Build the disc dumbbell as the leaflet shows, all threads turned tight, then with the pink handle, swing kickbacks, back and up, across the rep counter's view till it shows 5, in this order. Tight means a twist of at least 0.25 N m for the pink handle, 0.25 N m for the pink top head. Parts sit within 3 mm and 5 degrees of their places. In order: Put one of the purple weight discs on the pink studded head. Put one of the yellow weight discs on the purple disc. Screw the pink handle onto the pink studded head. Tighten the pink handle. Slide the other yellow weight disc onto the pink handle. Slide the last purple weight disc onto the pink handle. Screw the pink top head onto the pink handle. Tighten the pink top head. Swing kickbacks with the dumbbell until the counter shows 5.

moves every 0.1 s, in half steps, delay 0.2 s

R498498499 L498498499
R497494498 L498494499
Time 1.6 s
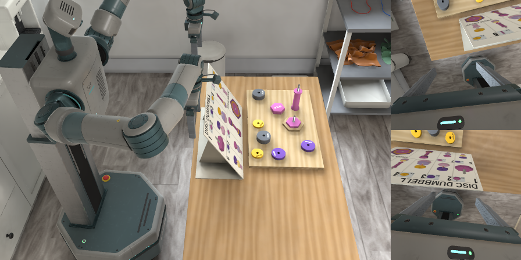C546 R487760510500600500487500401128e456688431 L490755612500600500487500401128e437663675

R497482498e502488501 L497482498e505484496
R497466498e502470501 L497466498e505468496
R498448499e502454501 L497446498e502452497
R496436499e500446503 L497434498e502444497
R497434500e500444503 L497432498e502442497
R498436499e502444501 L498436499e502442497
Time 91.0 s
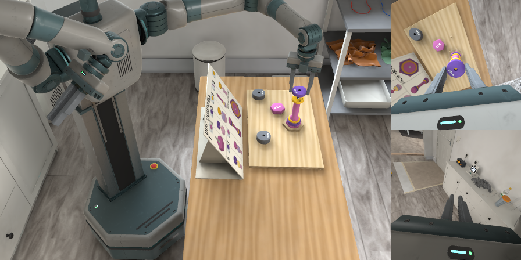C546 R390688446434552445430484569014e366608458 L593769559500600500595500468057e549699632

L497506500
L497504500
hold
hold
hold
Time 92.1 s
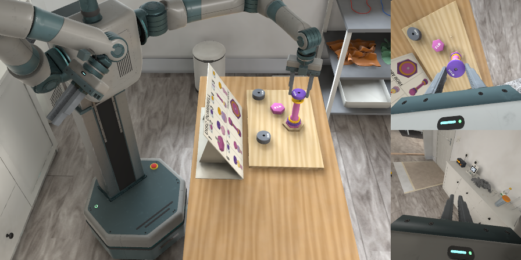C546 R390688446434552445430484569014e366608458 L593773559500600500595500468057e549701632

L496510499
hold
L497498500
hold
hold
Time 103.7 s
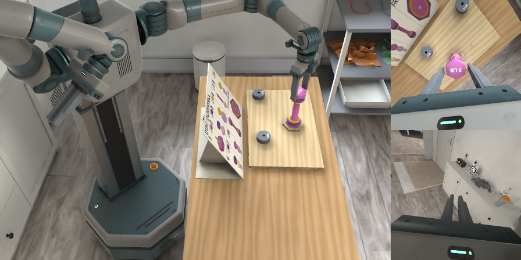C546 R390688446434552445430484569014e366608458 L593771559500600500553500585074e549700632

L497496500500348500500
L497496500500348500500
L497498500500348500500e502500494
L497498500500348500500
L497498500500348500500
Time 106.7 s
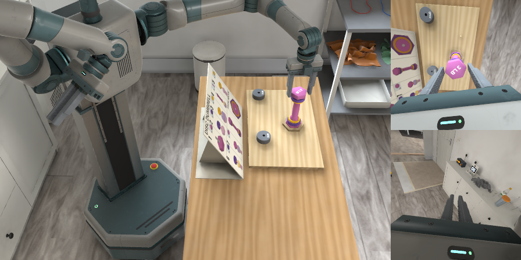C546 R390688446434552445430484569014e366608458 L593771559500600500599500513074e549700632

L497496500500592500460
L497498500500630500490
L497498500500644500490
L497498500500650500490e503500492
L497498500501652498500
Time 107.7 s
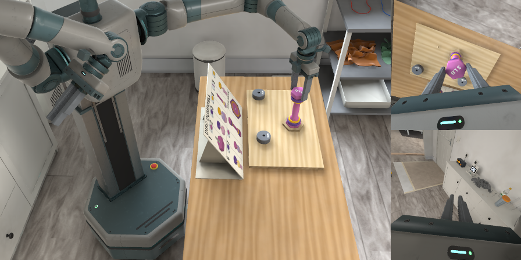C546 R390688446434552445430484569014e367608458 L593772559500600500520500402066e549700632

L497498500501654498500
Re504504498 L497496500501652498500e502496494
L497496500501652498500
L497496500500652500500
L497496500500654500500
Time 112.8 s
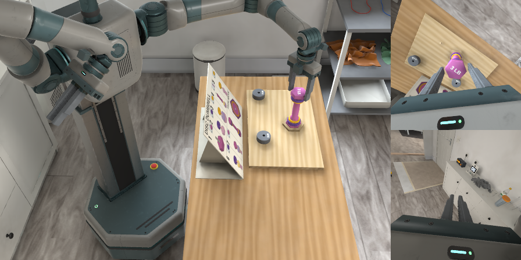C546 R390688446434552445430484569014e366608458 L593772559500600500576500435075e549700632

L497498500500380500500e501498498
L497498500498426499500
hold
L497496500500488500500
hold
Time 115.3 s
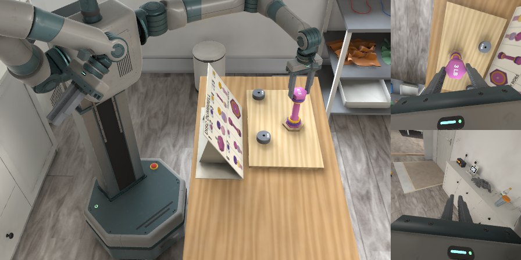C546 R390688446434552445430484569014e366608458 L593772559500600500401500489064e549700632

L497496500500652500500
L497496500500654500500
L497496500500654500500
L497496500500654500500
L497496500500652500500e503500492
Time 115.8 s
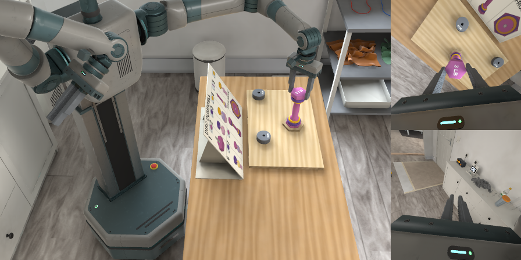C546 R390688446434552445430484569014e366608458 L593772559500600500441500581064e549700632

L497496500500652500500
L497496500501652498500
L497496500501652498500
L497496500501620498500e503498492
L497496500501574498500
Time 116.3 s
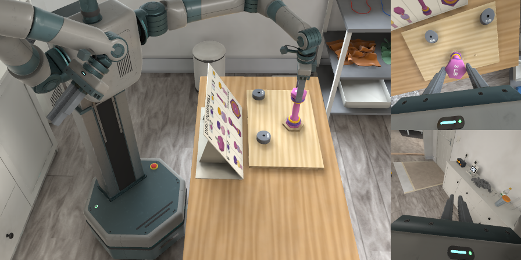C546 R390688446434552445430484569014e366608458 L593772559500600500540500592064e549700632

hold
hold
hold
hold
L497496500501456498511
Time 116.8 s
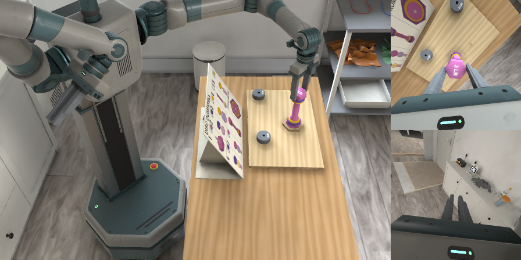C546 R390688446434552445430484569014e367607457 L593772559500600500574500567064e549700632

L497496500501408498500
L497498500500370500500
L497498500500356500500e502498497
L497498500500350500500
L497496500500348500500
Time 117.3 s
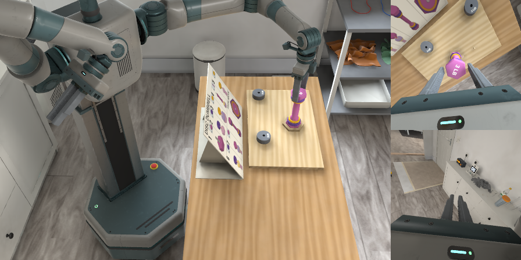C546 R390688446434552445430484569014e367607457 L593772559500600500536500593075e549700632

L497496500500348500500
L497498500500348500500
L496498502501348498500e503500492
L497498500501348498500
L497496500500348500500
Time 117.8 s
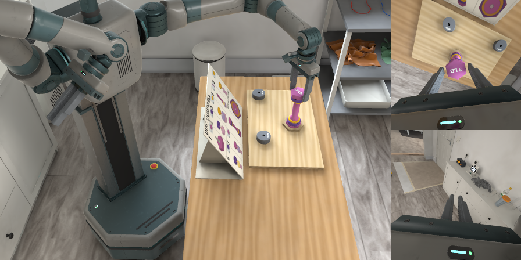C546 R390688446434552445430484569014e366608458 L593772559500600500438500578075e549700632

L497498500500348500500e502496497
L497496500500348500500
L497496500500348500500
L497496500500348500500
L497498500500346500500
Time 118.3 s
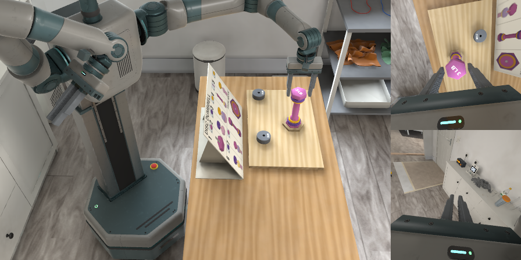C546 R390688446434552445430484569014e366608458 L593772559500600500401500486075e549700632

L497498500500346500500e502500494
L497498500500348500500
L496496499501348498500
L496498499501348498500
L496496499500348500500e501498498
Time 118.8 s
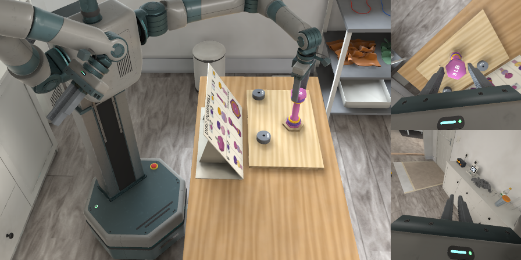C546 R390688446434552445430484569014e367607457 L593772559500600500462500408075e549700632

L497498500498348499500
L497496500498348499500
L497496500498348499500
L497496500500348500500
L497498500500348500500e501498498
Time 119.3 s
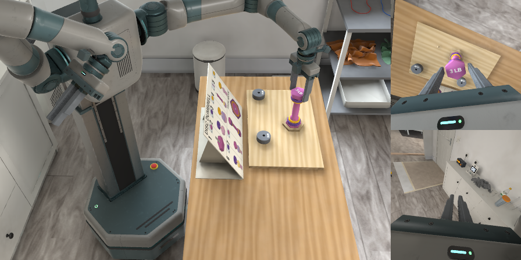C546 R390688446434552445430484569014e366608458 L593772559500600500560500420075e549700632

L497498500500348500500
L497498500500380500500
L497496500500426500500
hold
L497496500501488498500
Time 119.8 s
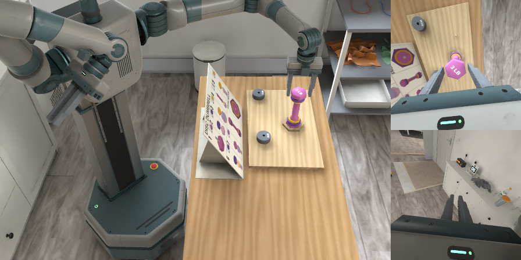C546 R390688446434552445430484569014e366608458 L593772559500600500600500504075e550700632

hold
hold
hold
L496498499500546500460
L497498500500592500460
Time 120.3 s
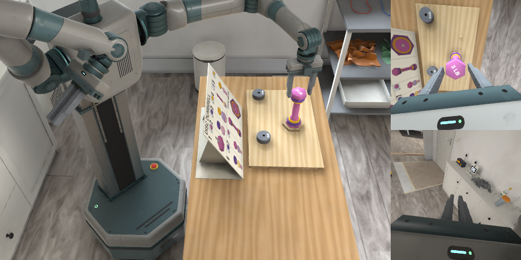C546 R390688446434552445430484569014e366608458 L593772559500600501599500513075e550700632

L497498500500630500460e500496500
L497498500500646500490
L497498500500650500490
L497498500500652500490
L497498500500652500500
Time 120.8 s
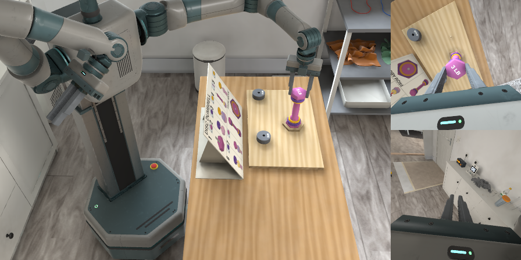C546 R390688446434552445430484569014e366608458 L593772559500600500586500448058e549700632

L497498500500652500500
L497498500500652500500e502498497
L497498500500654500500
L497498500500654500500
L497498500502654501500
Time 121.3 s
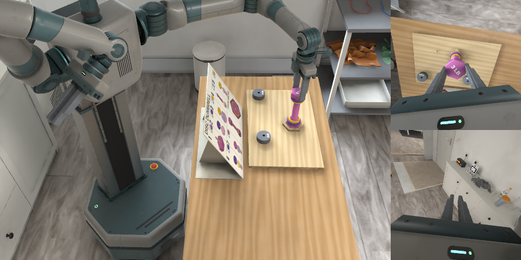C546 R390688446434552445430484569014e366608458 L593772559500600500499500400058e549700632

L497498500502652501500e502498494
L497498500500652500500
L497498500500652500500
L497498500500652500500
L497498500500652500500e503500492
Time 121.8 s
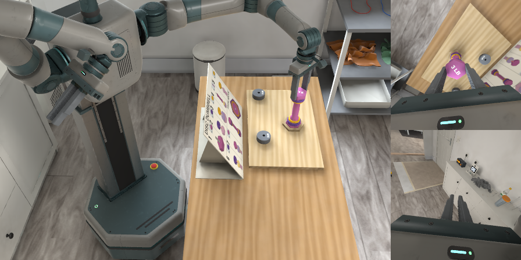C546 R390688446434552445430484569014e366608458 L593772559500600500413500451058e549700632

L497498500500652500500
L497498500500654500500
L497498500500654500500
Re504504498 L497498500500654500500e502498494
L497498500500652500500
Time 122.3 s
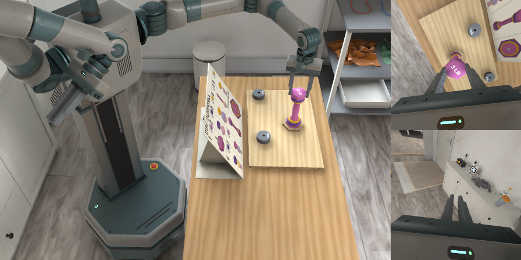C546 R390688446434552445430484569014e367608457 L593772559500600500413500550058e549700632

L497498500500652500500
L497498500500652500500
L497498500500652500500e503500492
L497498500500654500500
L497498500500652500500
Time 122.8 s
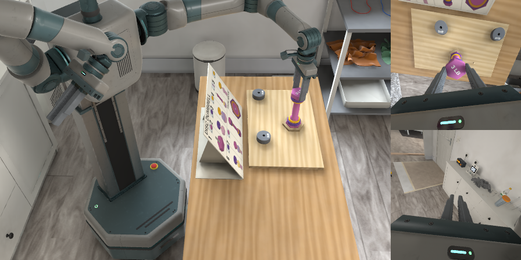C546 R390688446434552445430484569014e367608457 L593772559500600500499500600058e549700632

L497498500500620500500
L497498500500574500500
hold
hold
hold
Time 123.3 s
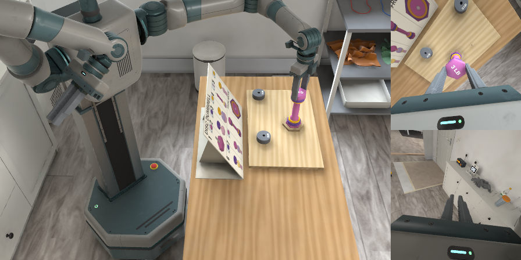C546 R390688446434552445430484569014e367608457 L593772559500600500572500569058e549700632

hold
L497498500501454498517e502494497
L497498500501408498500
L497498500500370500500
L497496500500356500500
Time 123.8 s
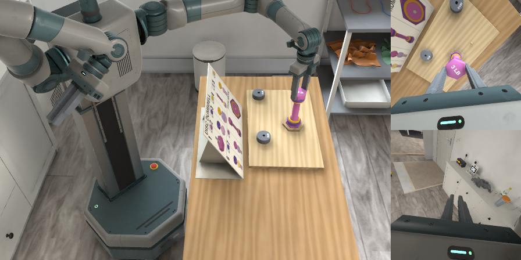C546 R390688446434552445430484569014e366608458 L593773559500600500567500574075e549700632

L497496500500350500500
L497496500500348500500e502500494
L497498500501346498500
L497498500501346498500
L496498499501346498500
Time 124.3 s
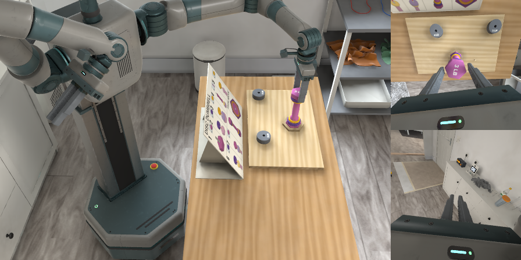C546 R390688446434552445430484569014e367608457 L593772559500600500475500597075e549700632

L496496499498348499500e502498497
L496496499498348499500
L497496500498348499500
L497496500500346500500
L497498500500346500500e503500492
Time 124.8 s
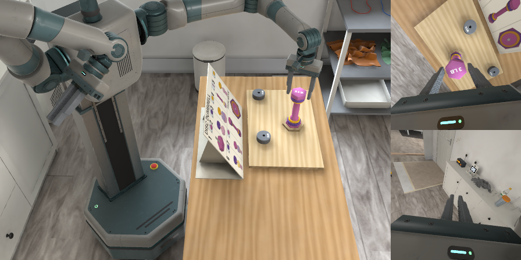C546 R390688446434552445430484569014e367608457 L593772559500600500404500527075e549700632

L497498500500346500500
L497498500500348500500
L497496500500348500500
L497496500500348500500e502496497
L497498500500346500500
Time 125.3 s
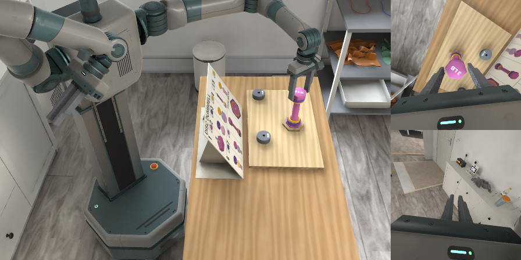C546 R390688446434552445430484569014e367608457 L593772559500600500428500430075e549700632

L497498500500346500500
L497496500500346500500
L497496500500348500500
L497498500501352498500e502500494
L497498500501388498500
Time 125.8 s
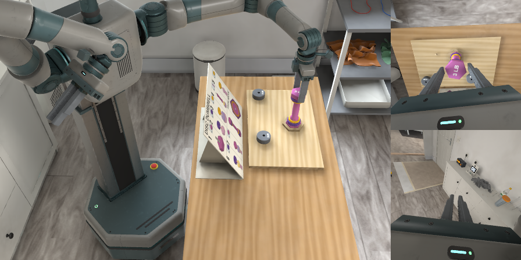C546 R390688446434552445430484569014e366608458 L593772559500600500525500403075e550700632

hold
L496498499498472499500
hold
hold
hold
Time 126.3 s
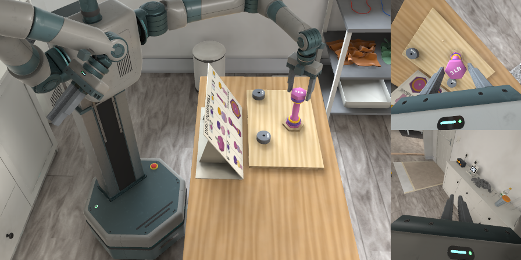C546 R390688446434552445430484569014e367608457 L593773559500600500574500433075e549700632

L497496500500542500460
L497496500500586500460
L497496500500620500460
L497496500500634500490e502496497
L497496500500638500490
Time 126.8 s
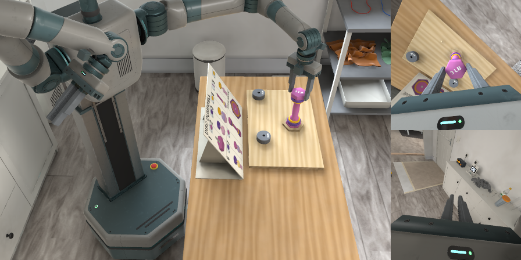C546 R390688446434552445430484569014e367608457 L593773559500600500556500417066e549700632

L497496500500640500490
L497496500500640500500
L497496500500640500500
L497496500500640500500
L497496500500640500500e504496491
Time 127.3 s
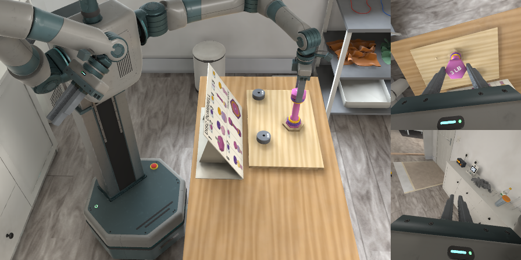C546 R390688446434552445430484569014e366608458 L593773559500600500466500406066e549700632

L497496500500640500500
L497496500500636500500
L497496500501622498500
L497496500501602498500
L497496500501588498500
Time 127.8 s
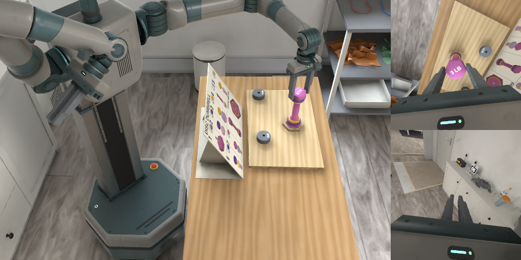C546 R390688446434552445430484569014e366608457 L593773559500600500404500473066e549700632

L497496500500580500500
L497496500500578500500
L497496500501578498500e503496492
L497496500501578498500
L497496500501578498500
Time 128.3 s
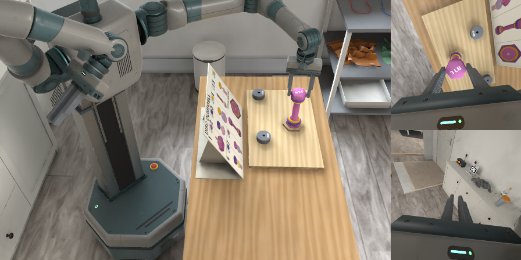C546 R390688446434552445430484569014e366608457 L593773559500600500405500532066e549700632

L497496500500576500500
L497496500500576500500
L497496500501576498500
L497496500501578498500
L497496500501578498500
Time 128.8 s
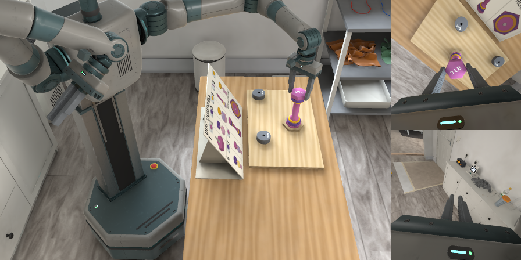C546 R390688446434552445430484569014e367607457 L593773559500600500434500575066e549700632

L497496500500478500500
L497496500500456500500
hold
hold
hold
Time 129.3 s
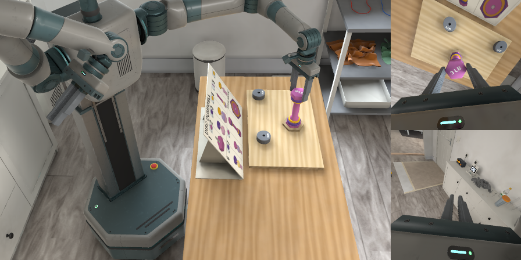C546 R390688446434552445430484569014e367607457 L593773559500600500446500584066e549701632

L497496500500502500500
L497496500500514500500
L497496500500516500500
hold
hold
